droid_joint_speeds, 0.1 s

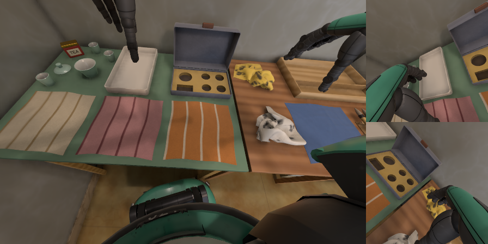R joints 69 142 -42 138 120 -48 8, 347 -392 241, 0 0 -100, 100 0 0, 96, tips 15 -12 123, 21 106 124, 4 106 125, -13 107 122, -28 104 102. L joints 118 29 -78 112 72 -98 80, 489 5 264, 0 0 -100, -100 0 0, 96, tips 15 12 123, 21 -106 124, 4 -106 125, -13 -107 122, -28 -104 102. Torso joints 158. Base. Head -15 47. Camera 175 -21 420, 47 -18 -87, -25 -97 6

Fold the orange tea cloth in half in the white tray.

[-0.02, -0.12, -0.01, 0.01, -0.03, 0.03, -0.09, 0.00, 0.000, 0.020, 0.010, 0.000, -0.020, 0.010, 0.000, -0.030, 0.000, 0.000, -0.030, 0.000, 0.000, -0.020, 0.010, -0.07, 0.05, 0.02, 0.16, -0.01, 0.12, -0.11, 0.00, 0.000, -0.020, 0.010, 0.000, 0.020, 0.010, 0.000, 0.030, 0.000, 0.000, 0.030, 0.000, 0.000, 0.020, 0.010, 0.000, 0.000, 0.000, 0.00, 0.00, 0.00]
